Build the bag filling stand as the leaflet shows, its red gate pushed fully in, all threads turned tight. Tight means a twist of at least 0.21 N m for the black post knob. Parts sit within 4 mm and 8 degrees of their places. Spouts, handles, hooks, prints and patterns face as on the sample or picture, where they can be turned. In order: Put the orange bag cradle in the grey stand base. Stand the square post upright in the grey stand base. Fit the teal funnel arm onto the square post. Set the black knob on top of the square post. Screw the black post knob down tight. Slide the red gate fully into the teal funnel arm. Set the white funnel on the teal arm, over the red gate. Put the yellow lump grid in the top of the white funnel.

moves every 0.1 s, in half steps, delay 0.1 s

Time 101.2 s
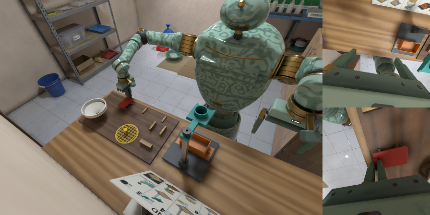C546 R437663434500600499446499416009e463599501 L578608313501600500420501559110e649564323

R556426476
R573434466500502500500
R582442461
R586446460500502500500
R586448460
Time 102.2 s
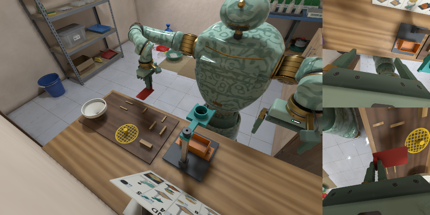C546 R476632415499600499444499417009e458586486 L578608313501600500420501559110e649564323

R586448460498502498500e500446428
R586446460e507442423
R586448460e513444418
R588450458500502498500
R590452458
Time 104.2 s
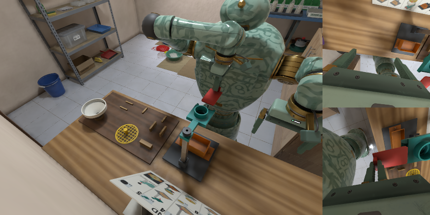C546 R550610379498600498441498420009e488556414 L578608313501600500420501559110e649564323

hold
hold
R498504502
R498510500
R498520500500498498500e494508499
R498526500
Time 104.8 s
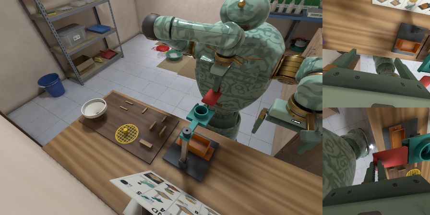C546 R550611379499600498441498420009e487556413 L578608313501600500420501559110e649564323

R498524500
R498516498
R496508496
R493500495
R493496491
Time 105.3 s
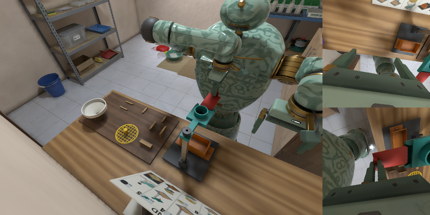C546 R549616378499600498441498419009e486559413 L578608313501600500420501559110e649564323

R492496487
R492492487502500498500
R491490489504500498500
R491490489504500498500
R490492485504500498500
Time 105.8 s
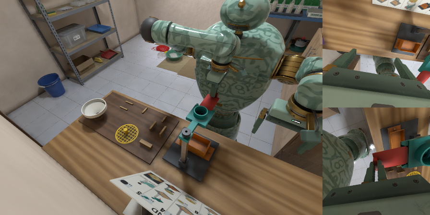C546 R547615375501600500441500419009e485559413 L578608313501600500420501559110e649564323

R486496479
R481500474
R481500470
R481500470
R479500470
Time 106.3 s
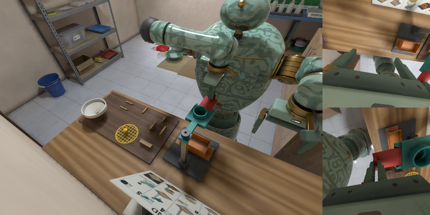C546 R543614370502600502441503419009e485559413 L578608313501600500420501559110e649564323

R478500468
R478500468
R479502470
R481500474
R485500478
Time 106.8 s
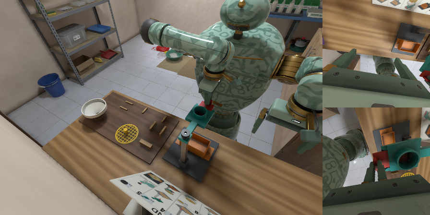C546 R538614363502600502441503419009e485560412 L578608313501600500420501559110e649564323

R490500485
R495500491
hold
R498500496
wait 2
R500504502496500502500
